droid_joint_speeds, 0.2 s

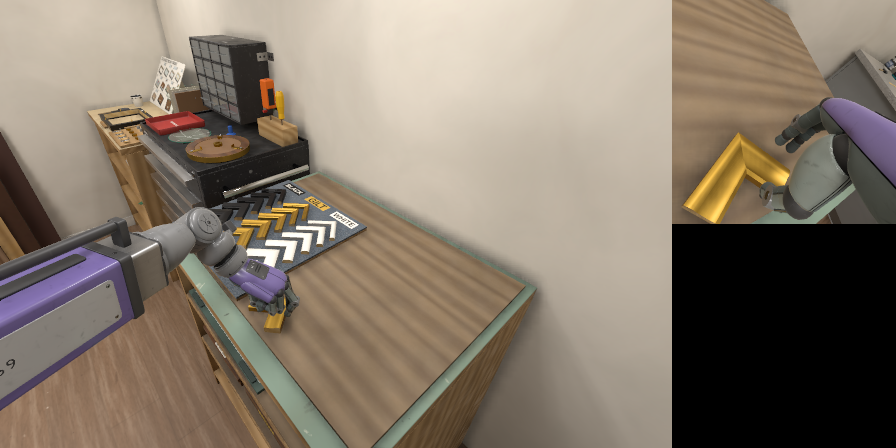R joints -29 81 32 -38 -72 82, 585 179 54, 1 -1 -100, 72 -69 1, 44, tips 15 18 122, 24 77 123, 7 77 123, -8 31 78, -18 32 70. Torso joints 693. Base. Camera 395 -270 590, 51 65 -57, 79 -61 1

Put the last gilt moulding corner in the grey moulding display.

[-0.01, -0.10, 0.012, -0.03, 0.04, 0.10, 0.52, 0.000, 0.000, 0.000, 0.000, 0.000, 0.000, 0.000, 0.000, 0.000, 0.000, 0.000, 0.000, 0.000, 0.000, 0.000, 0.000, 0.000, 0.000, 0.00]
